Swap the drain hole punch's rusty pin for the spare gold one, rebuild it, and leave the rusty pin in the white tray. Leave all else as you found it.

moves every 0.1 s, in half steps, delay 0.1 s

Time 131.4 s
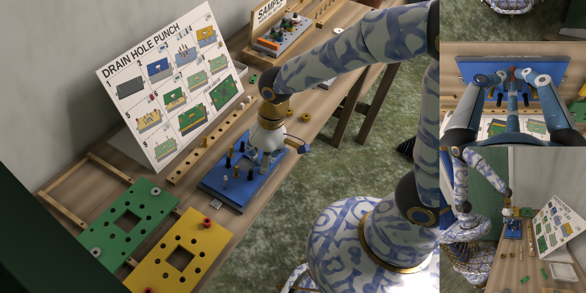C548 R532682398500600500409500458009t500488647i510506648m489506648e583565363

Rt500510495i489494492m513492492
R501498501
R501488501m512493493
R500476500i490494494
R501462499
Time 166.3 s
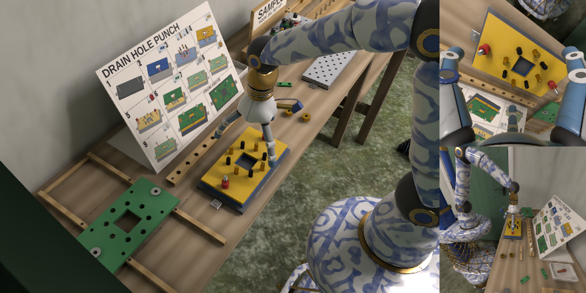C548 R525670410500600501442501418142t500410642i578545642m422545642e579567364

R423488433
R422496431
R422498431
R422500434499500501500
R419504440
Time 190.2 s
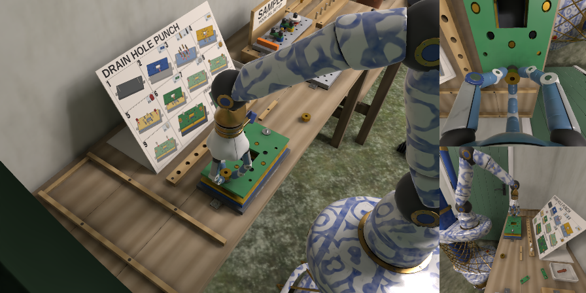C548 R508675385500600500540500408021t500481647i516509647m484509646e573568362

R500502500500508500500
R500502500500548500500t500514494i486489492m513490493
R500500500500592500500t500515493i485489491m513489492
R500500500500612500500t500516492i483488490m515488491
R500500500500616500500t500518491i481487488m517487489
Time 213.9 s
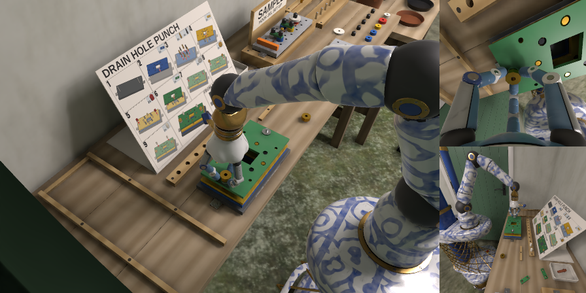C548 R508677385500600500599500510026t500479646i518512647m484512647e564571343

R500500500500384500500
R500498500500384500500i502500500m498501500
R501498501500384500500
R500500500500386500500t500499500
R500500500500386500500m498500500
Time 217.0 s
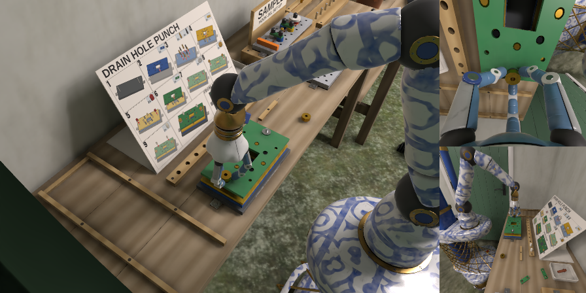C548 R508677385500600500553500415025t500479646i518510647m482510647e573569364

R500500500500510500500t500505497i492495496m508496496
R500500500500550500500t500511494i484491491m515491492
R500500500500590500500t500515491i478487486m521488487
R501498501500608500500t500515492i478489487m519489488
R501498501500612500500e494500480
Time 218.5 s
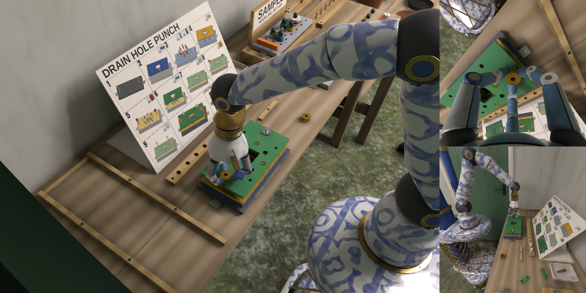C548 R508677385500600500407500538021t500482646i516509646m484509646e570569356

R499498499501612501500
R499498499501610501500e494502480
R499498499499612501500
R499498499499612501500
R500498500500612500500i480488488m520491489
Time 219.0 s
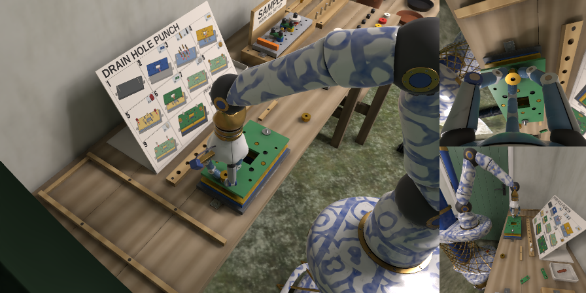C548 R508677385500600500489500599021t500482646i516509646m484509646e568570352

R500498500500612500500
R497498500500612500500
R497498500500610500500e490506473
R500498500501610501500
R500498500500610500500
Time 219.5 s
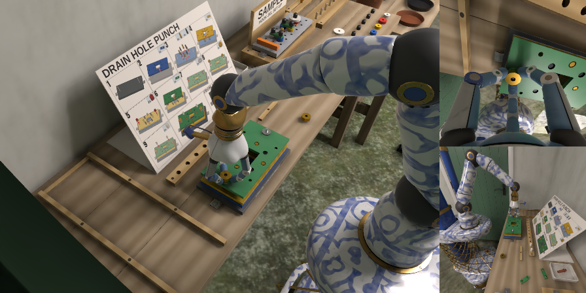C548 R508677385500600499582500557021t500482646i516509646m484509646e565571347

R499498501500612500500
R499498501501606499500
R500498500500564500500
R501498501500522500500
Ri478490487m518490489
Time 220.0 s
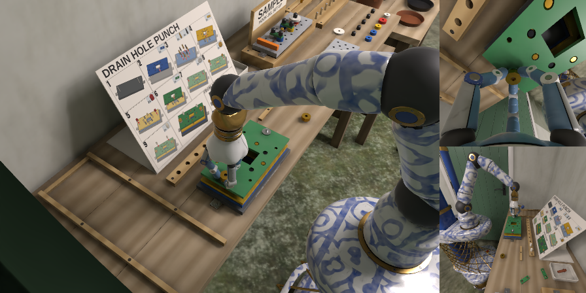C548 R508677385500600500595500469021t500482646i517509647m485510646e562573341

hold
Rt500511495i483492491m514492492
Rt500504499i494497498m505497498
Rt500499500i501500500m500501500
Rt500499500i501500500m499501500
R500496500t500498500i502501500m499501500
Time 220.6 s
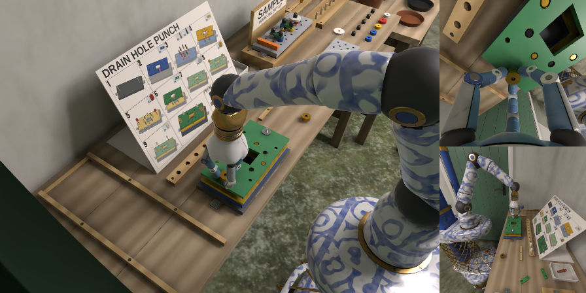C548 R508677385500600500595500468024t500480646i518509647m483510646e562573341

R501482501500498500500t500498499m499501499
R504466504500492500500t500494499i506503499m495503499
R514456520500464500500t500493500i506504500m493504500
R529456539500432500500t500495501i505504500
R547472560500414500500i502502500m497502501
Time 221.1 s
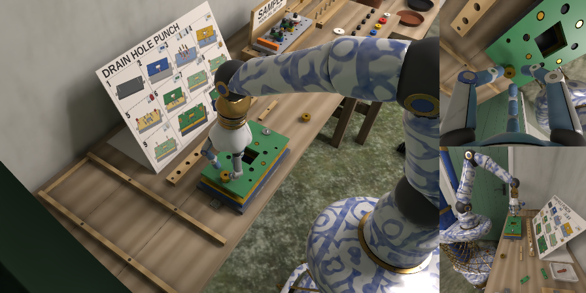C548 R510669388500600500599500488036t500473646i523512647m478513646e567570343

R560488573500406500500
R566496579501402499500
R567500580501398499500
R566500579501396499500
R564500577501396499500
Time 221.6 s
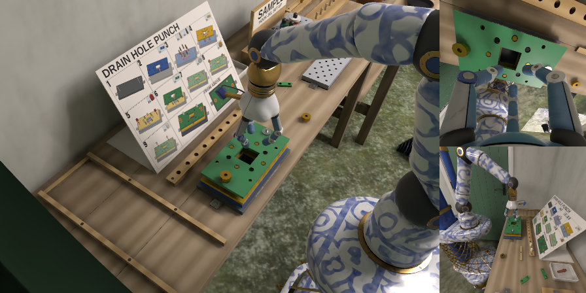C548 R528667408500600500569501572039t500472647i524514646m476514647e576566354

R566500579501396499500
R566500579500396500500
R566504576500396500500
R569508576501396499500
R569514573501396499500
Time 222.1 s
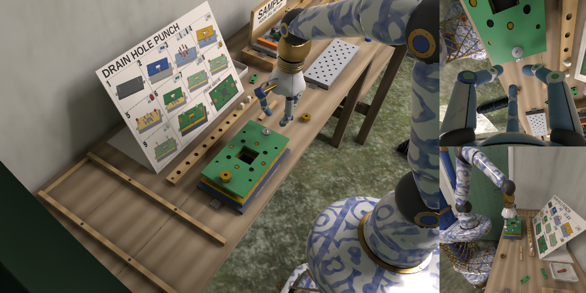C548 R546667430499600499477501597039t500472647i524514646m476514647e578567364

R570520569501396499500
R573524569503396500500
R570528566503400500500e499516550
R561536555501410499500
R547542543501426499500
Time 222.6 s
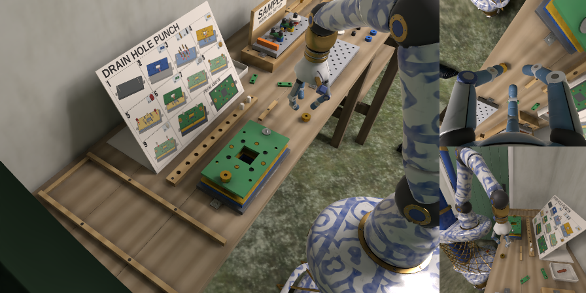C548 R566674448500600500407500536039t500472647i524514646m476514647e578570378

R529540525501456499500
R511530511501484499500
R501520501
R500512500501500501500
hold
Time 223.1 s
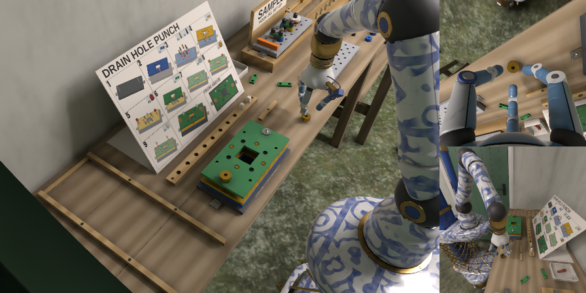C548 R571683453500600500400500509039t500472647i524514646m476514647e578574386

hold
hold
hold
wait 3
R500512500t500502499i498499499m502498499
R500526500t500507498i491495497m509494497
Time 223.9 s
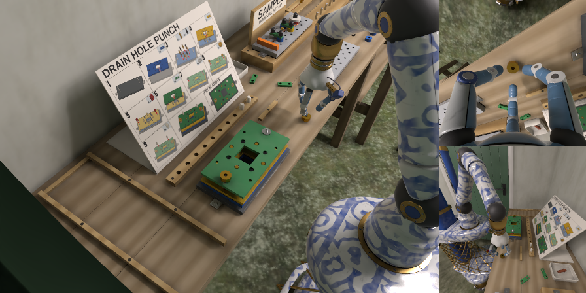C548 R571683453500600500400500509039t500472647i524514646m476514647e578574386

R499536501t500502499i497499499m503498499
R499538501t500507498i491495497m509495497
R501530501t500497502i503502502m496502502
R500520500
R500510500i506503502
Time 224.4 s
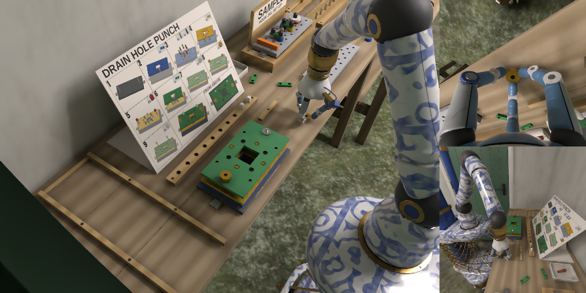C548 R571692454500600500400500509028t500477646i519511645m482511645e576577391

Rt500498500i503502501
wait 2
Rt500503500i498499500m503498500
Rt500505500i496497500m505497500
Ri495497500
Rt500505500i495497500m505497500
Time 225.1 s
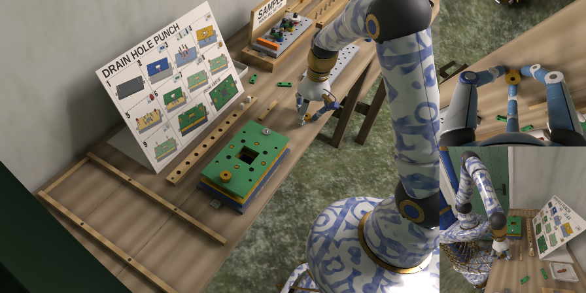C548 R571693454500600500400500509032t500476647i521512647m480512647e576578391

Rt500505500i495498500m505497500
Rt500503500i495497500m505497500
Rt500503499i495498498m505497498
Rt500509495i488493493m512493492
Rt500515492i481489488m519489487
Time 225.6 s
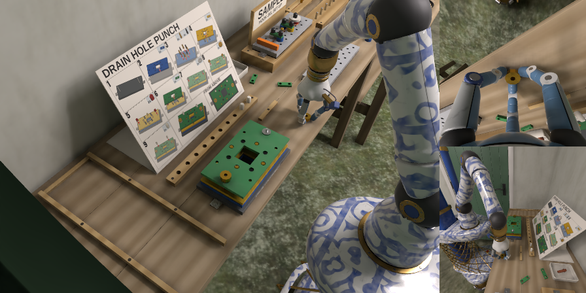C548 R571693454500600500400500509023t500480647i517510647m484509648e576578391

Rt500517492i480488488m521488487
R500498500t500516492i481489488m520489488
R500486500
R500472500t500515493i480490489
R500466500i480491489m519488488
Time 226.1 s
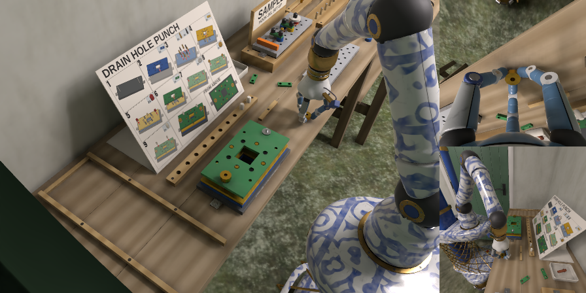C548 R571691454500600500400500509021t500481646i516508646m485509646e576577391

R500466500t500510496i486495494m514491493
R500478500i486494493
Ri486494493
hold
hold
R500484497500488500500
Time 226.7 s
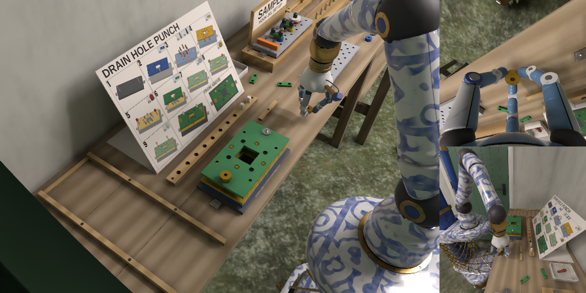C548 R571685454500600500400500509021t500481646i516509646m484509647e578575388

R497464494500472500500
R490442487500450500500
R479428479499432499500
R459434462499418499500t500512494i484492491m517490490
R440452450500410500500t500514493i483491490m519489489
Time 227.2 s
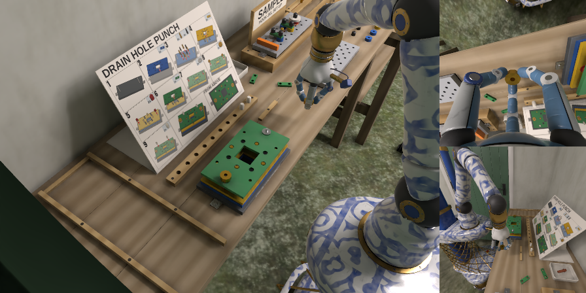C548 R568674451500600500404500473021t500481646i516509646m484509647e582571381

R429476441500414500500t500515493i481490489m520488488
R424492437499422499500t500515493
R422498437499426499500
R423500439499426501500
R434504447499434501500
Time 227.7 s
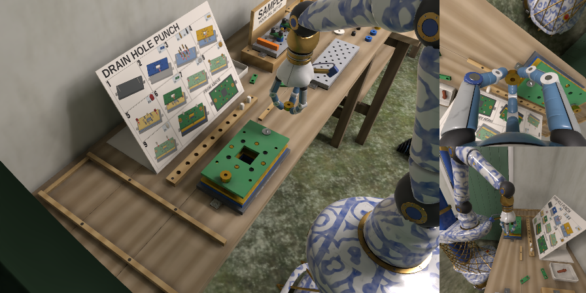C548 R549667435501600501452501412021t500481646i516509646m484509646e585567372

R449508458499446501500
R466514472499466501500
R484518487499486501500
R496516496
R499510499
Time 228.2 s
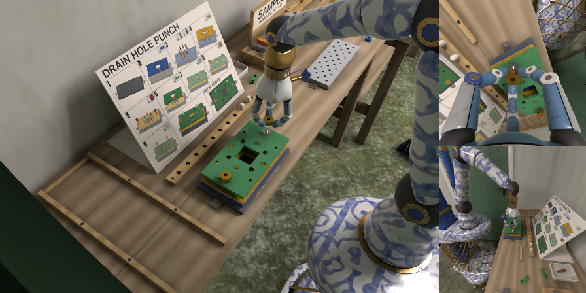C548 R537670425500600500492500400021t500481646i516509646m484509646e582567371

hold
hold
hold
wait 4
R503510500
R503518500
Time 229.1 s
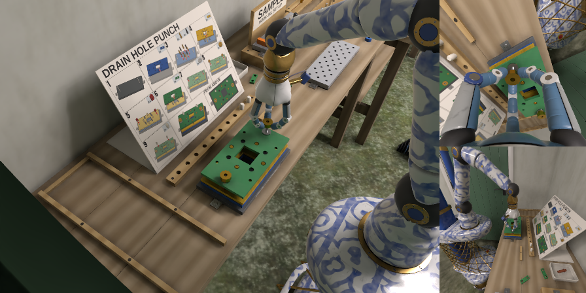C548 R536671425500600500492500400021t500481646i516509646m484509646e582567371

R500518500
R500514500i481491489m521487487
R500508500
R500502500500508500500
R500500500500550500500e490500490
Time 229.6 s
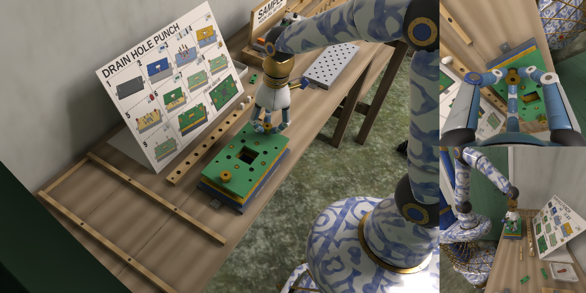C548 R537676425500600500492500400021t500481646i516509646m484509646e580568373

R500500500500594500500
R500498500500612500500
R500498500500614500500
R500498500500616500500
R500498500500616500500i480492489m520487487
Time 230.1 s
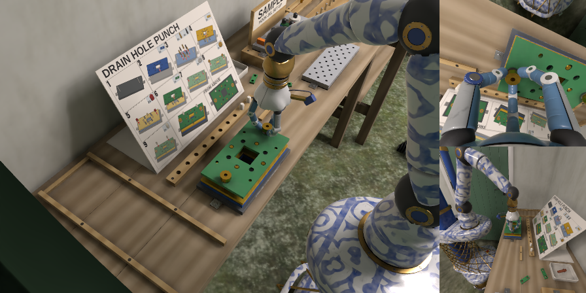C548 R537676425500600500422500437021t500481646i516508646m484509646e578568370

R500498500500616500500
R500498500500616500500
R500498500500616500500
R500498500499616501500
R501498501499616501500e481504487
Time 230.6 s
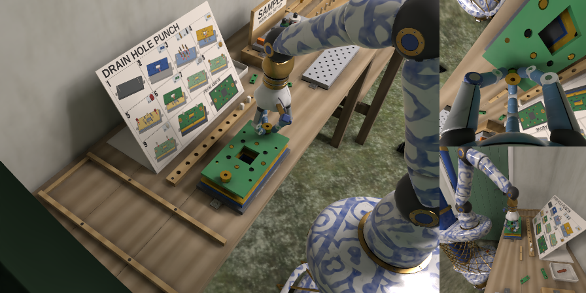C548 R537676425500600500409500543021t500482646i516509646m484509646e575569368

R500498500500616500500
R500498500500614500500
R501498501500614500500
R500498500500616500500
R500498500500616500500
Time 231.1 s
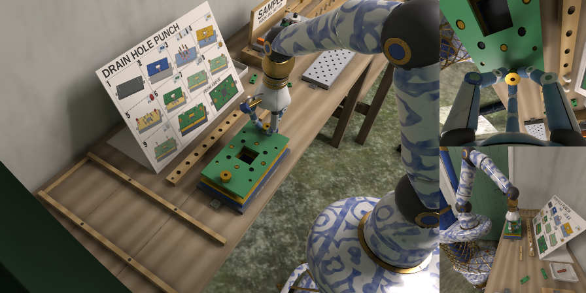C548 R537676425500600500498500600021t500481646i516509646m484509646e570570365

R500498500500616500500
R500498500500616500500i480493489
R500498500500616500500e471510478
R500498500500614500500
R500498500500614500500
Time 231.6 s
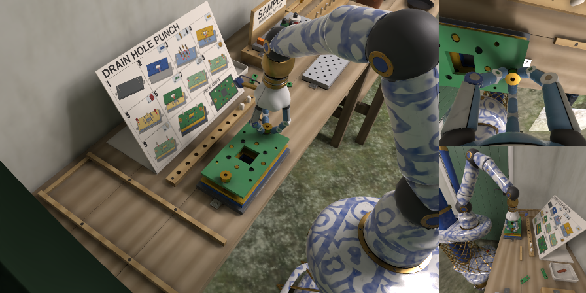C548 R537676425500600499589500546021t500481646i516509646m484509646e564572361

R501498499500616500500
R501498499501616499500
R500498500501606499500
R499496499500566500500
R500496500500524500500
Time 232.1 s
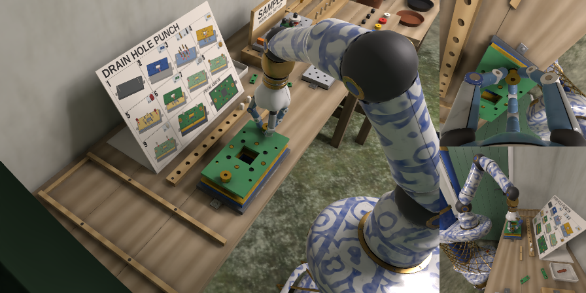C548 R537676425500600500582500443021t500482646i516509646m484509646e555577355

hold
hold
R499498499t500511495i484494492m515489491
R499498499500498500500t500504499i494498498m505496498
Rt500499500i501500500m499500500
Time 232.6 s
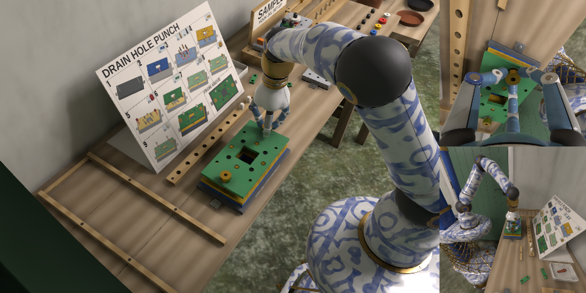C548 R537676425500600500576500435021t500482646i516509646m484509646e554577354

R500498500500490500500t500499500i501501500m499501500
R501500499500450500500t500498499i501501499m498501499
R501500499500406500500t500498499i501501499
R501500501500388500500t500497500i502501500m497502500
R501500501500384500500t500498500i502501500
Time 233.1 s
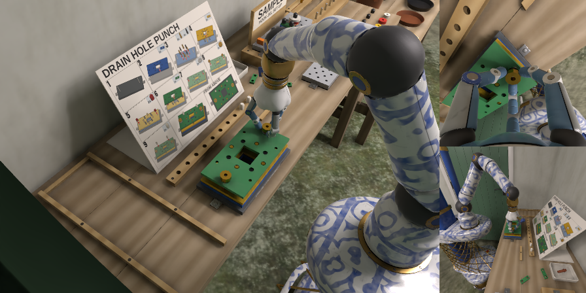C548 R537676425500600500598500479027t500479646i519511646m482511646e558575356

R500498500500386500500e527488518
R500498500500386500500t500499500i502501500m498501500
R500500500500384500500
R500500500500386500500
R500500500500386500500t500499500
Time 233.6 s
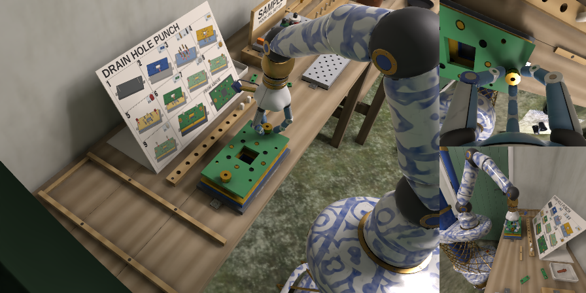C548 R537676425500600500562500578032t500476646i521512646m479512646e566571362

R500498500500386500500
R500498500500384500500
R500500500500384500500
R500500500499386499500
R500500500499386499500
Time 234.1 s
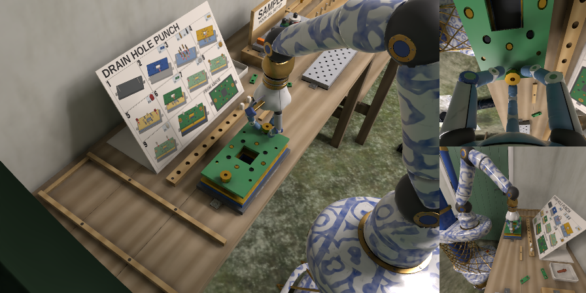C548 R537676425500600500458500591033t500476646i521513646m479513646e572569366

R501500501500386500500
R500500500500384500500
R500498500500384500500
R500498500500386500500
R501500501500386500500e504500504
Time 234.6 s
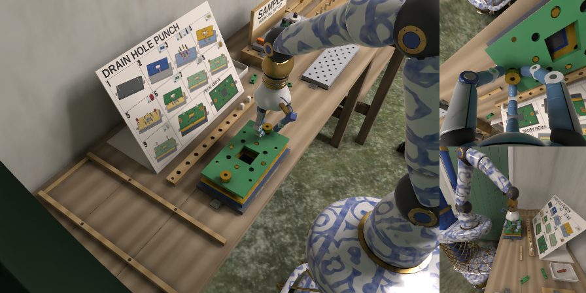C548 R536676425500600500400500503033t500476646i521513646m479513646e576569369

R500500500500384500500
R499500499500384500500
R501500501500384500500
R500500500500384500500
R500498500501394499500
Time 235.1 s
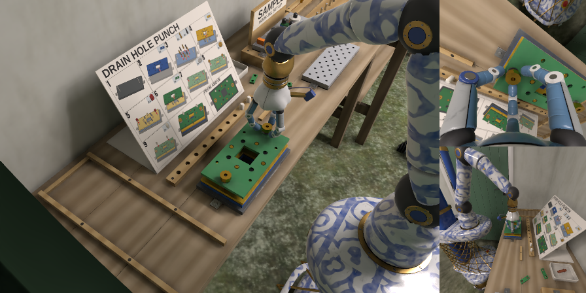C548 R536676425500600500454500411033t500476646i521513646m479513646e578568371

R501498499501434499500
R501500499500478500500
hold
hold
Rt500501500i498499500m502499500
Rt500503500i497498500m504498500
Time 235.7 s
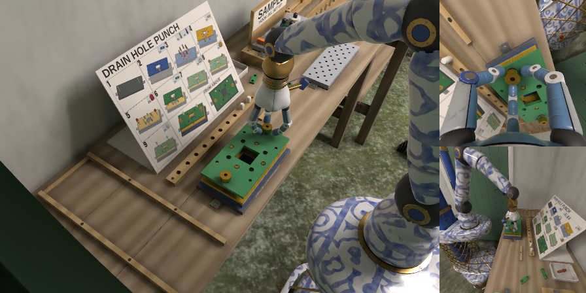C548 R537676425500600500492500400033t500476646i521513646m479513646e580568372

Ri497498500
R500500500500502500500t500503500i496498500m504498500
Rt500503500i496498500m504497500
R500500500500510500500t500503501i496498500m504497500
R500500500500550500500t500503501i501500500m499500500
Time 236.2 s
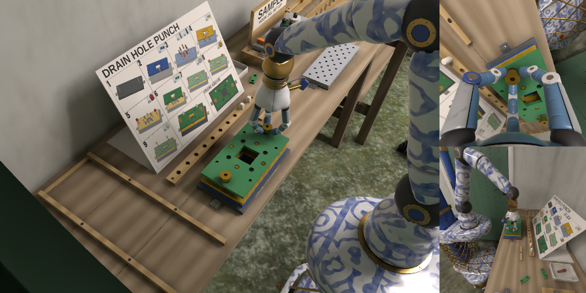C548 R537676425500600500490500400025t500479646i518510647m483510647e580568372

R499500501500592500500t500504498i493496496m507496496
R499500501500610500500t500510494i485492492m514490491
R500500500500612500500t500515492i479489488m521486487
R501498499500614500500t500514493m519487488
R501498499500614500500m519488489
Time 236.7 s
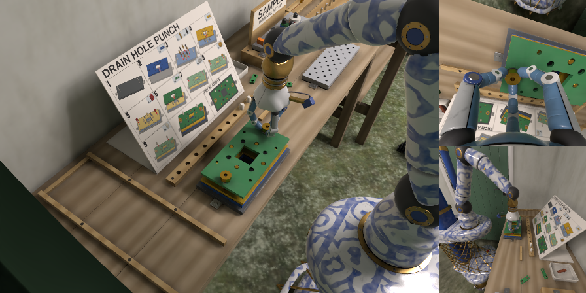C548 R536676425500600500416500446021t500481646i516509646m484510646e578569371

R500498500500612500500i481491490
R500498500500614500500e484500487
R501498499500614500500
R501498499500614500500
R500498500500614500500
